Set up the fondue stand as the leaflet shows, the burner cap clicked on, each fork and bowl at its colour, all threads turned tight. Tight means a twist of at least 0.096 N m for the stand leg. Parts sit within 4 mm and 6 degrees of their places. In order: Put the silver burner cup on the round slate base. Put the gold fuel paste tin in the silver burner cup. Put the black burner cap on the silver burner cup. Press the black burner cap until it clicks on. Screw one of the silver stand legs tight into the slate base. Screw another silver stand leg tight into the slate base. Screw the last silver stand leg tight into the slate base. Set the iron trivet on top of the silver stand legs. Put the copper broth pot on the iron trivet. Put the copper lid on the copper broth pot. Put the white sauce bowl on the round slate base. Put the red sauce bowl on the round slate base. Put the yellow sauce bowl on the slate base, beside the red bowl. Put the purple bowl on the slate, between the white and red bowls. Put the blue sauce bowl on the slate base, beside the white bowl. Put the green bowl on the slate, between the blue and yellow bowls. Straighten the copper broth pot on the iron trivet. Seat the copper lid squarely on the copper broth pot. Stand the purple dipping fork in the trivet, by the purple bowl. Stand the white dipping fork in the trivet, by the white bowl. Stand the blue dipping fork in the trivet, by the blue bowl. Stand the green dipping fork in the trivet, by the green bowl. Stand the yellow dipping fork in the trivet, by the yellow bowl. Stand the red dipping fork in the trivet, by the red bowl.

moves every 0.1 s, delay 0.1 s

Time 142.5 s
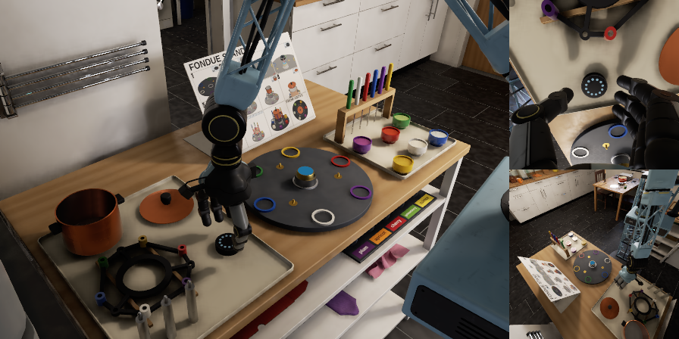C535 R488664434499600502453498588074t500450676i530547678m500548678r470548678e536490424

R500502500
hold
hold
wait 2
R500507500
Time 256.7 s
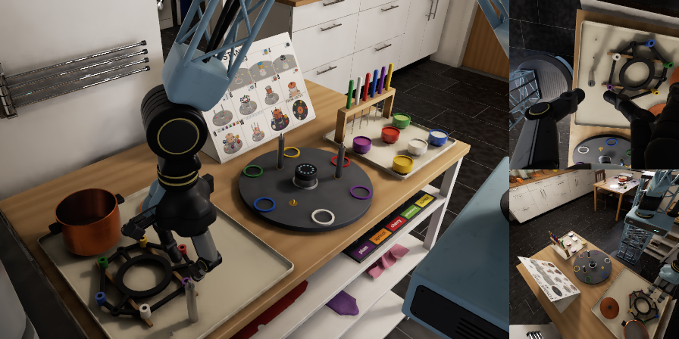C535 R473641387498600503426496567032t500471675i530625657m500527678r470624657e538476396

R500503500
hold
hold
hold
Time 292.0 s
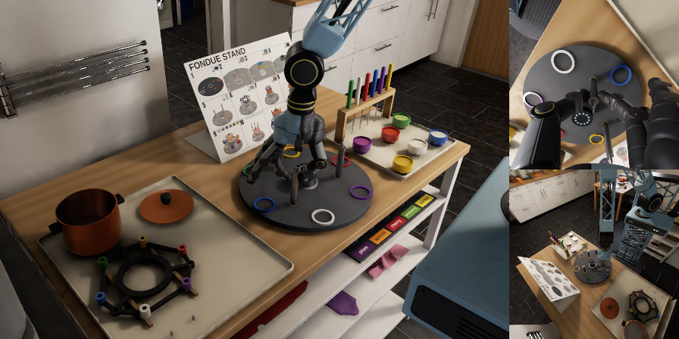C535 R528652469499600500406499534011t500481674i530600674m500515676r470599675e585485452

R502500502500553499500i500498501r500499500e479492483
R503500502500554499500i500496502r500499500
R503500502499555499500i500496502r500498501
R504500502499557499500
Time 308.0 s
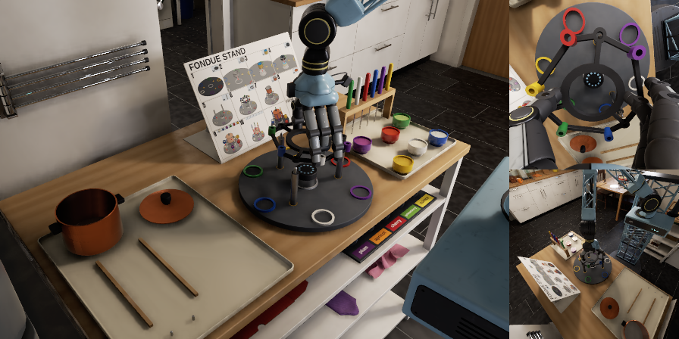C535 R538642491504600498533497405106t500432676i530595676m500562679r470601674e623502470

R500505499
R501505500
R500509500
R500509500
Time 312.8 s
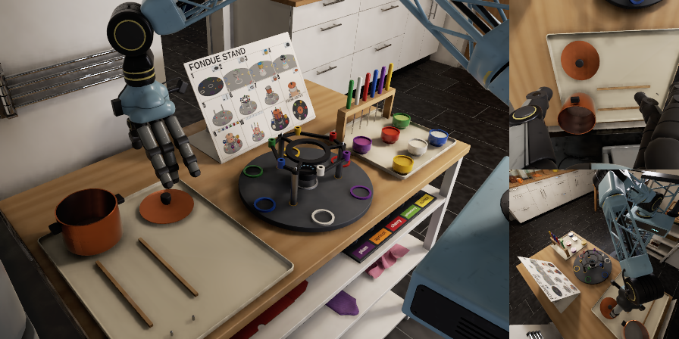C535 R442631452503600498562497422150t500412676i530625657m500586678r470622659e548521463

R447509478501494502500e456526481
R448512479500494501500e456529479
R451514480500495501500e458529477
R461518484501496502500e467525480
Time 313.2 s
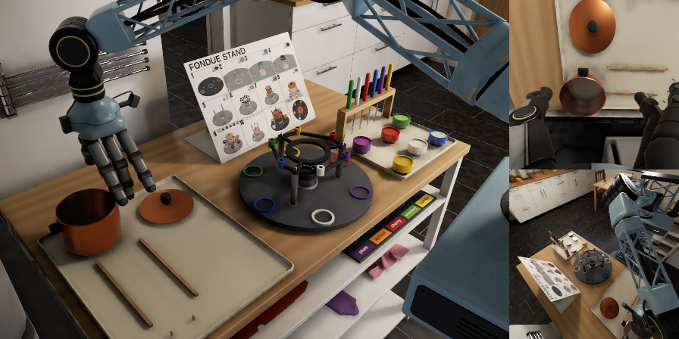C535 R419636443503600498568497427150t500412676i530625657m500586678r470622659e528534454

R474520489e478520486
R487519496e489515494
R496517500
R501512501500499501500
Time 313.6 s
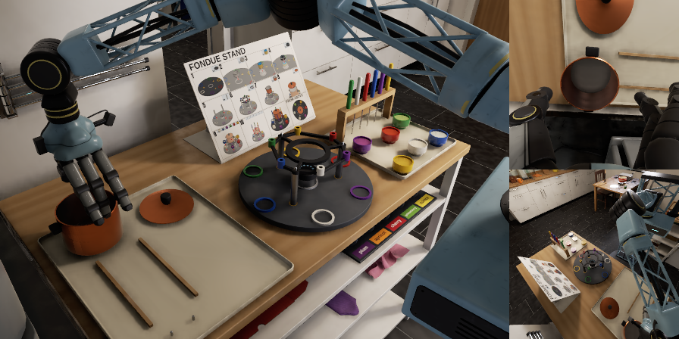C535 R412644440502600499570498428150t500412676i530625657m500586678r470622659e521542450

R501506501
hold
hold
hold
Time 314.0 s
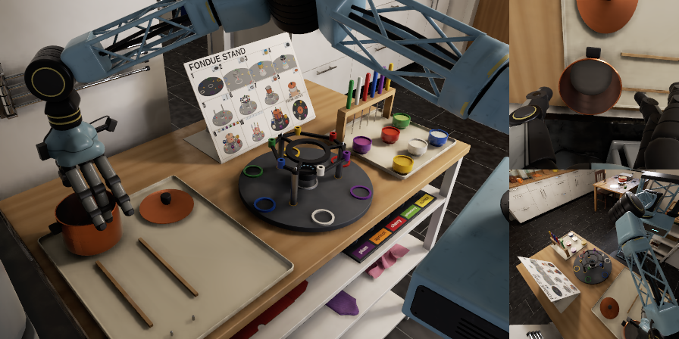C535 R412646440501600499570499429150t500412676i530625657m500586678r470622659e521543450

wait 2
R498509500500501500500
R496516501500502500500
R497515501
R499509501
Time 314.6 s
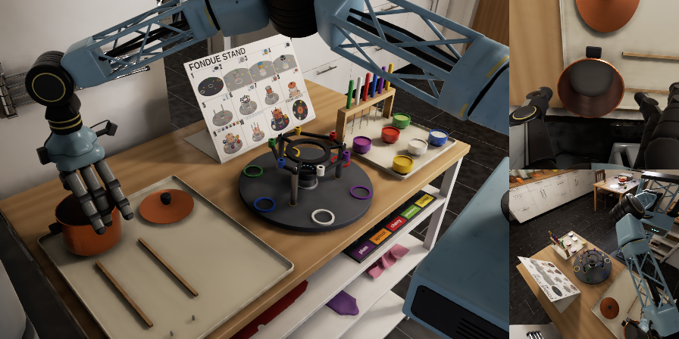C535 R411650441501600499569498428150t500412676i530625657m500586678r470622659e519546450

R500508501
R500512500
R500511500
R500506500
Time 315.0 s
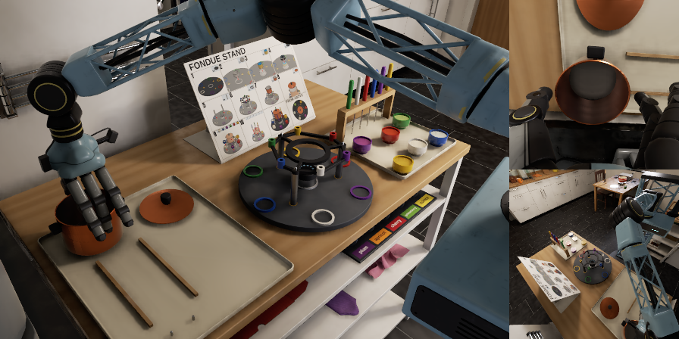C535 R411655441501600499569498428150t500412676i530625657m500586678r470622659e519548450

R500502500
hold
hold
hold
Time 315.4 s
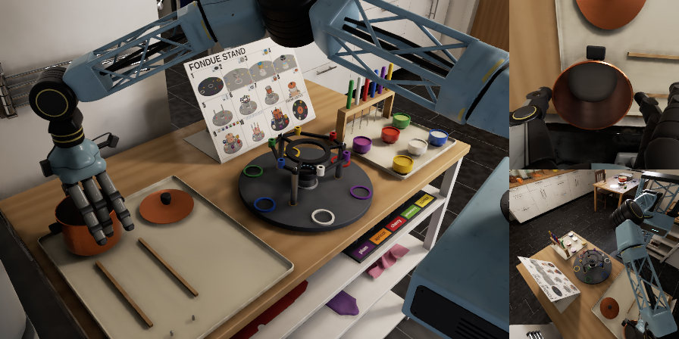C535 R411656441501600499569499428150t500412676i530625657m500586678r470622659e518549450

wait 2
Rt500504500m500496500r500502498
R500499500500501500500t500508500m500492500
Rt500511500m500490500
Rt500510500m500489500r500503497
Rt500508500m500490500
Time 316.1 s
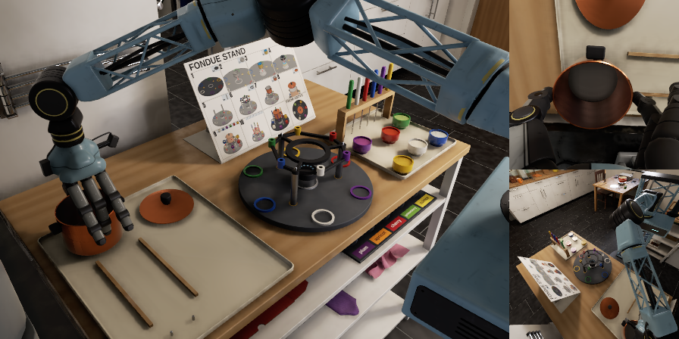C535 R411656441501600499569499427130t500422676i530625657m500575678r470621660e518548450

Rt500499500m500495500
R501500499500501500500t500496500m500498500
Rt500507503i500497503m500481502r500502498
Rt500522504i500493506m500463500r500498501
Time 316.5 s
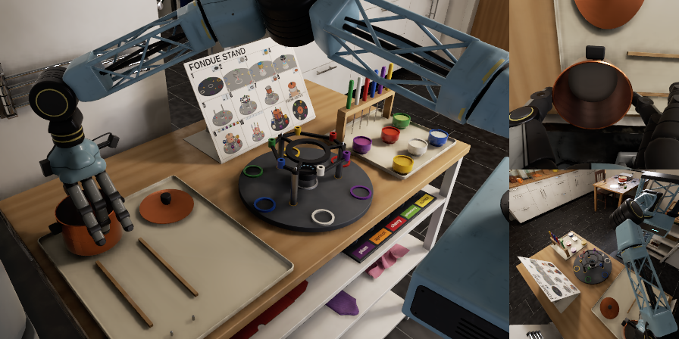C535 R411656441501600499568499427126t500421676i530624657m500570678r470620661e519548450

R500499501t500532503i500493506m500450496r500495504
R501492501500499500500i500492506r500493505
R504483502t500534501i500492506m500448494r500495504
R515472506500499500500t500533501i500492506r500497502e516480511
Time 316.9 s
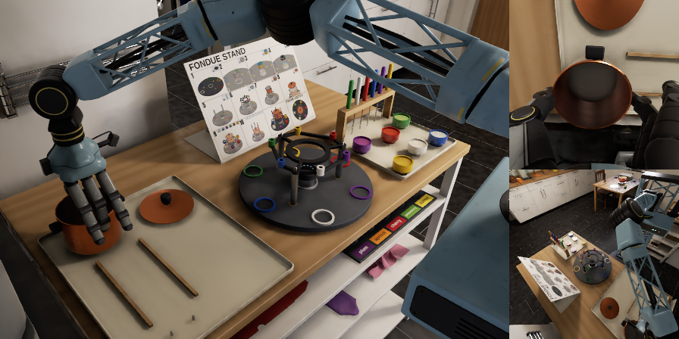C535 R411653441501600499569499427122t500424677i530615665m500568678r470609669e520546450

R528464511t500532501i500492505m500449494r500499500e528472519
R541463518t500531501i500492505m500450495
R549467520t500529501i500492505m500452495r500501499
R553471521t500528502i500492505m500454496
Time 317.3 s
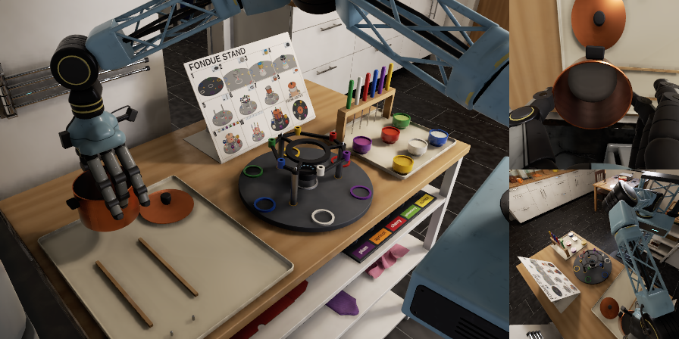C535 R428639448501600500569499428122t500424676i530606671m500568678r470603673e535531459

R554474522499501500500t500527502i500492505m500456497e550468522
R555476523t500526502i500494503m500458497e552472520
R556478523t500525502m500459497e552473516
R557480522500501499500t500528502m500455496e552473512
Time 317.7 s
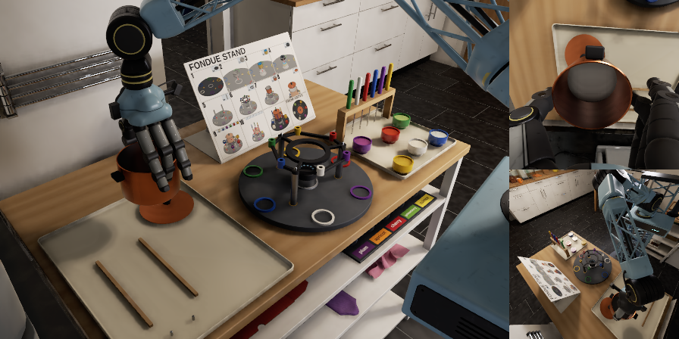C535 R451630457500600499568500427122t500423676i530598675m500568678r470603673e558518467

R557481523t500532502i500498500m500450495
R557483523t500533502i500498501m500450494
R557484523i500498501m500449494
R558485523e554482503
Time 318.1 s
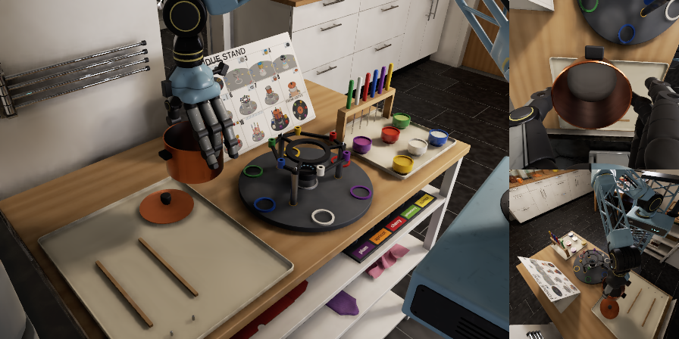C535 R476623466500600500568500427122t500423676i530596676m500568678r470603673e581506469

R558486524499501499500e554485502
R557487524e553485498
R557488523e552485495
R557489523e552487493
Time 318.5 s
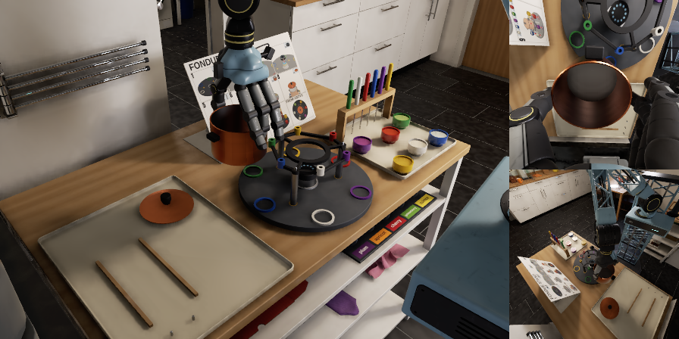C535 R501618476501600499567499426122t500423676i530595676m500568678r470603673e605499469

R558491524500501500500e551488491
R558494524e549491490
R557496523e546494489
R550501520500501499500e539498491
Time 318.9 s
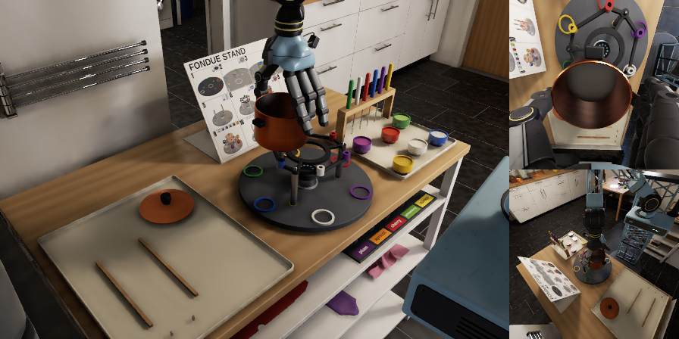C535 R527616486500600499567499426122t500423676i530595676m500568678r470603673e627495464

R540507516
R523512509
R509514504
R501511501
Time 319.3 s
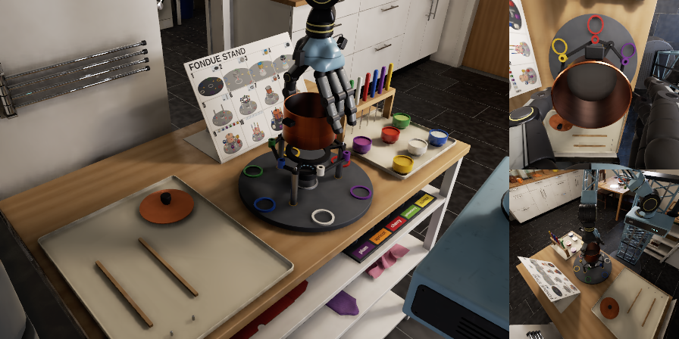C535 R539621491501600499566498425122t500423676i530595676m500568678r470603673e636497463

R500506500
hold
hold
hold
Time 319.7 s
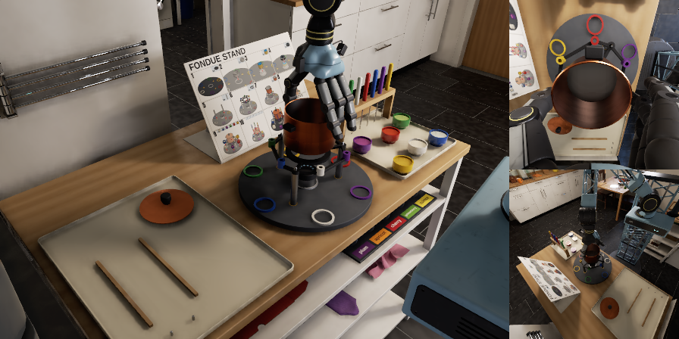C535 R539623491501600499566498425122t500423676i530595676m500568678r470603673e635498464

hold
hold
R500504498
R499510497499500500500
R499511498
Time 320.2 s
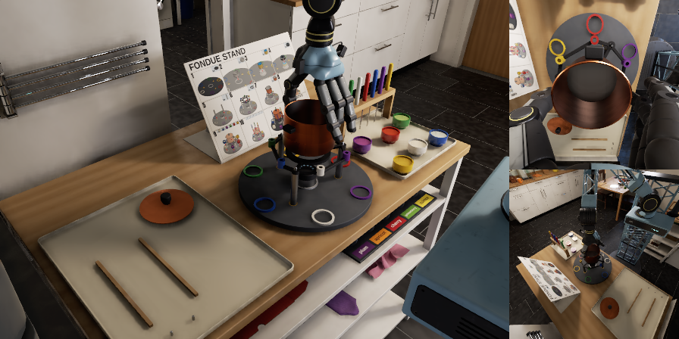C535 R538625490501600498566498425122t500423676i530595676m500568678r470603673e634499465

R500509500
R501506499
R500504499
hold
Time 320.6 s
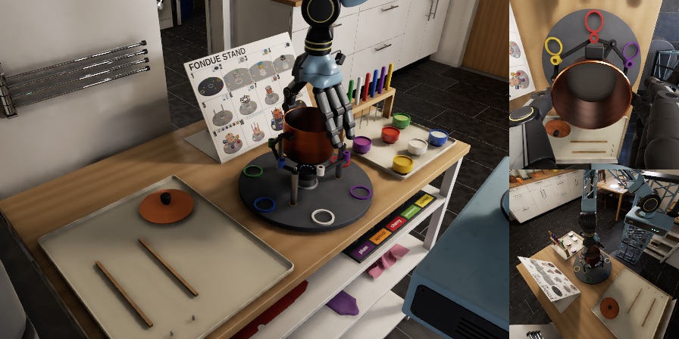C535 R538629490501600498566497425121t500423676i530595676m500567678r470603673e633500467

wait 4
R501502500t500517502m500474500r500503499
R501502500500499501500t500499500m500500501r500501500
Rm500501500
R500502500
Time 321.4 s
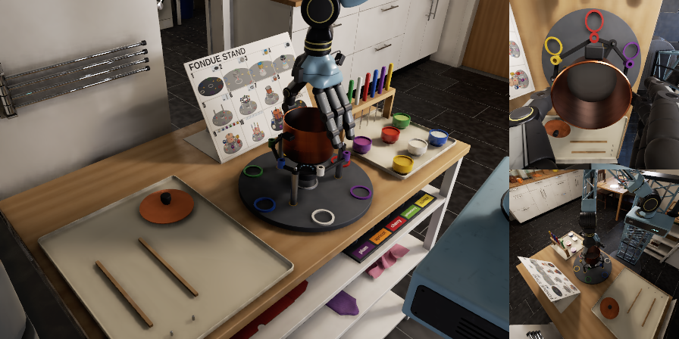C535 R538629490501600497567497425125t500421676i530595676m500569678r470605672e634501467

Rt500500501m500501500
R500498500t500499500i500502499r500502499
R500488500t500495500i500505497m500505500r500505497
R500478500t500490500i500517491m500512500r500513491e505491492
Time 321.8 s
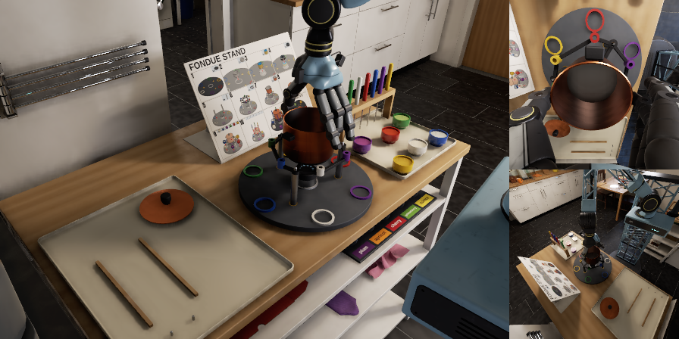C535 R539629490501600497567498426128t500420676i530596676m500571678r470603674e634500466

R500476500i500519489m500512500r500509494e505491492
R501481500t500495500i500518488r500513490e504492493
R500487501t500500501i500512491r500509493e502494495
R500492500t500502500i500510492r500506495e501497497
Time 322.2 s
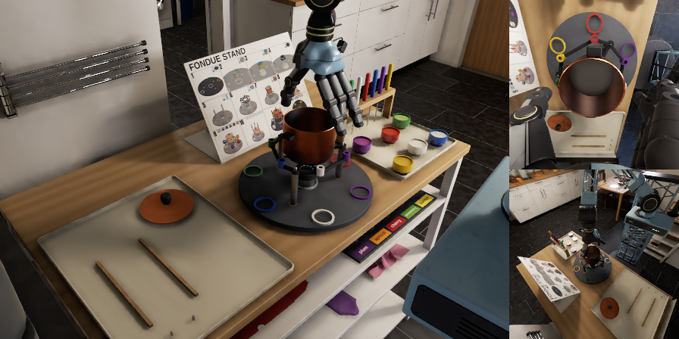C535 R539619490501600498567498426150t500411676i530615665m500583678r470614666e636496463

Rt500503500i500507494r500505496e500500499
Rt500503500r500505496
Ri500502498
Rr500505496
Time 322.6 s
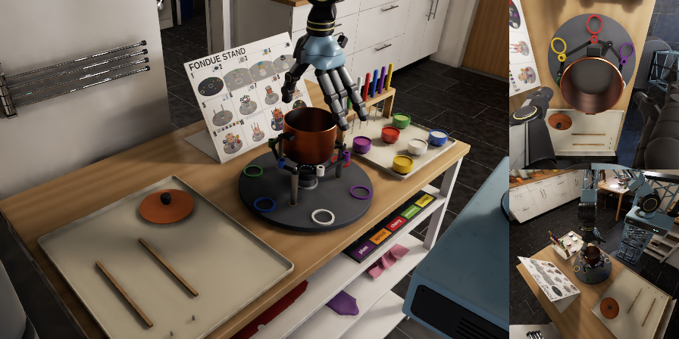C535 R539618490501600498567498426147t500414676i530623658m500584678r470617663e636496462

Ri500501499r500505496
Rr500505496
R499499500t500501500m500498500r500504496
R493493498t500505500m500495500r500503497
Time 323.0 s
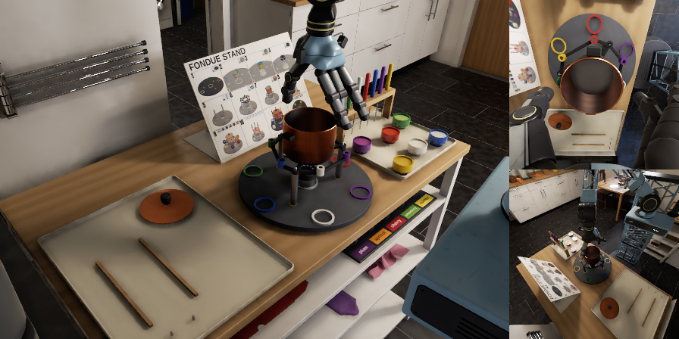C535 R538618490501600498567498426146t500414676i530624657m500583678r470622659e636496462

R485489496t500508500m500492500
R470493492t500510500m500490500
R456502488500500499500t500509500m500489500e463506513
R447509486t500507500m500489500e454512517
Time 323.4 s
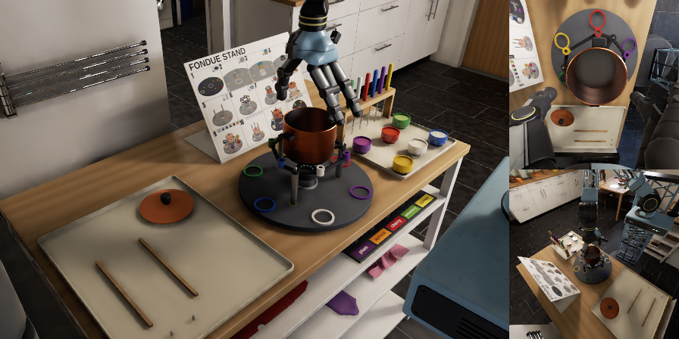C535 R529615488501600498567498426128t500423676i530625657m500574678r470624657e626496465

R444514485t500506500m500489500e450515516
R444517485t500506499m500489500e448517514
R444519485500499500500t500507499m500488500e448520512
R445520486t500508499m500488500e448522510
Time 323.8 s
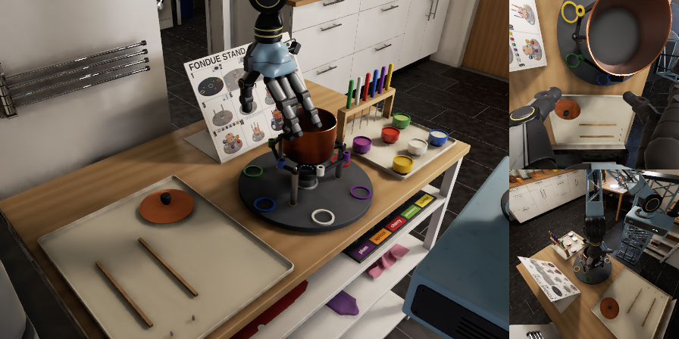C535 R505622482502600497567497426107t500430676i530625657m500561678r470624657e604504472

R446521486t500508500m500488500e449523508
R447523486t500509500m500489500e449524506
R447525486500500500500t500509500m500489500e449526503
R448526486t500509500m500488500e449528500
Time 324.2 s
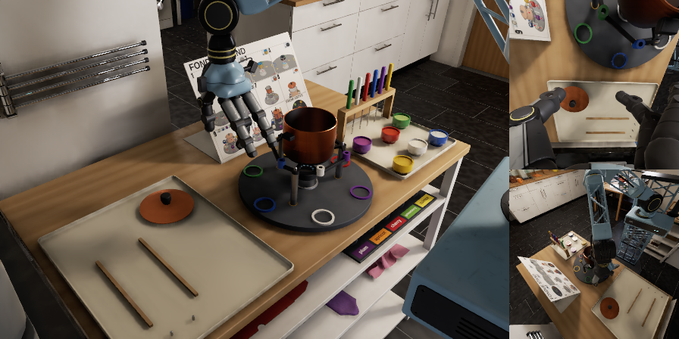C535 R481631476503600497567496426085t500439676i530625657m500547678r470624657e580515475

R449528486t500509500m500488500e451529498
R451530487501499501500t500509500m500495500e452530496
R453532488t500510500m500495500e454532494
R461533490t500511500
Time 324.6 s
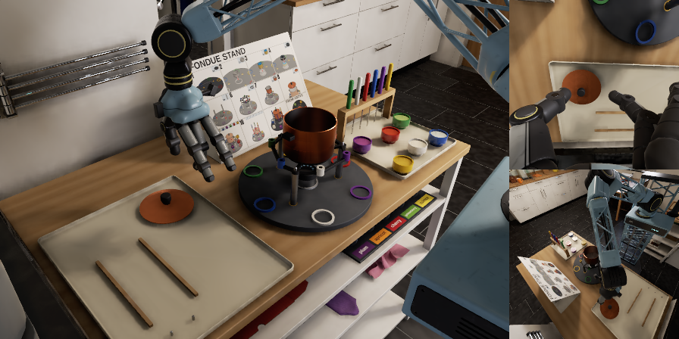C535 R458644470504600497568495427064t500449676i530625657m500536678r470624657e558530473

R473533493t500512500
R487527497t500507500
R496520500t500506499i500498502m500489497r500498502
R500512501t500501500i500501500m500500499r500501500
